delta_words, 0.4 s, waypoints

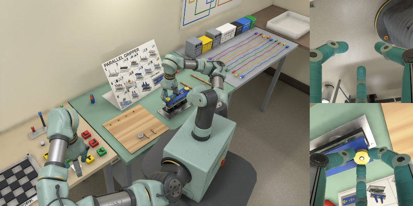R 101 1003 1140, 0 100 0, -98 0 21, 24, tips 0 -20 146, 18 11 147, -17 10 147. L -262 831 563, 0 100 0, 55 0 84, 50, tips 0 33 147, 29 -16 147, -29 -17 146. Base. Camera 1130, 2 67 74, 100 -3 0

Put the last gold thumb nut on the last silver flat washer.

R up 6 near 1 ccw 64 open 7t500496500i503501500m496503500 L near 1 open 1t500500500i500500500m500500500 B500500500
